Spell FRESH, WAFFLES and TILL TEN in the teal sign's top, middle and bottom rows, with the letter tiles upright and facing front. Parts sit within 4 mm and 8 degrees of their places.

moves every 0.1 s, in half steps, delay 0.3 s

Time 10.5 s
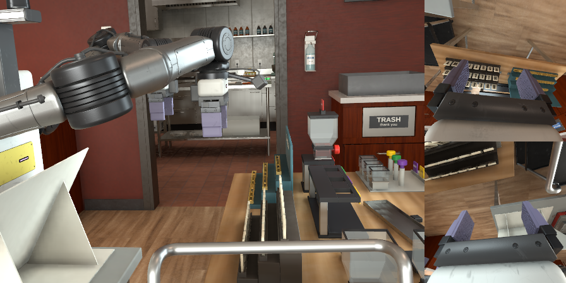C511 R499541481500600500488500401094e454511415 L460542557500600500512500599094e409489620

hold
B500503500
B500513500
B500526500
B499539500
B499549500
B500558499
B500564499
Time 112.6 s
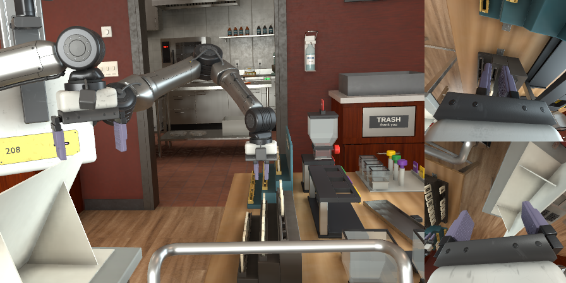C511 R444541439500600500412500452094e364511437 L531596574500600500599500489018e493507632

L492506403
L497510426
L499510450
L503508476
L505504490
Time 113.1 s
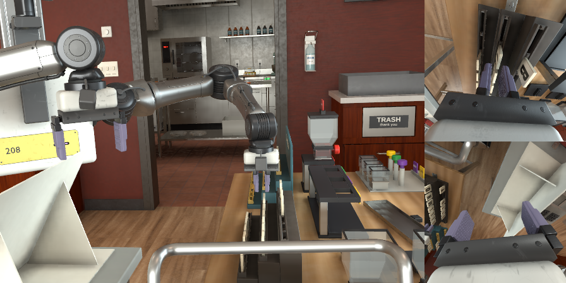C511 R444541439500600500412500452094e364511437 L528596543500600500599500489018e507528617

L504502498
L502502498
hold
hold
hold
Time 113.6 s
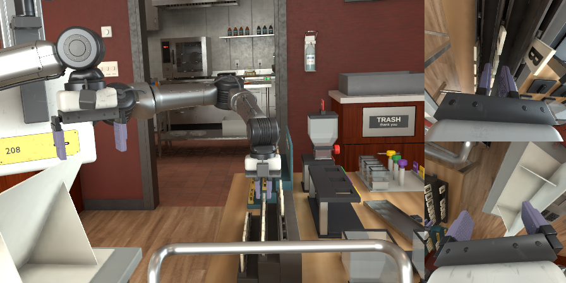C511 R444541439500600500412500452094e364511437 L529598538500600500599500489018e509531614

L500516502
L500530502
L500530502
L500520500
L500510500
hold
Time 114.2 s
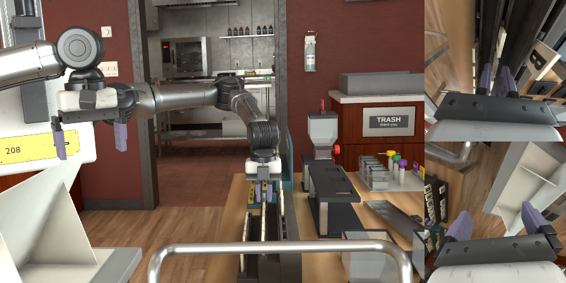C511 R444541439500600500412500452094e364511437 L529601538500600500599500489018e509532614

hold
L500500500500500500482
hold
hold
hold
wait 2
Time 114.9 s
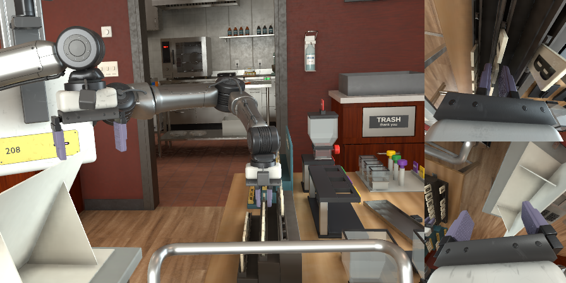C511 R444541439500600500412500452094e364511437 L529604538500600500599500489018e509533613

L500498500
L500486500
L500470500
L496452502
L490444503
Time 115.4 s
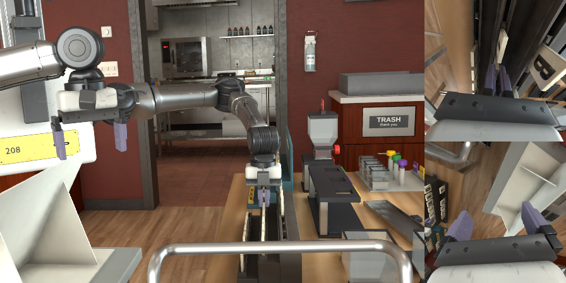C511 R444541439500600500412500452094e364511437 L529603538500600500599500489005e509533614

L477448511
L469462520
L474478538e478460535
L486494557e471456540
L503502580
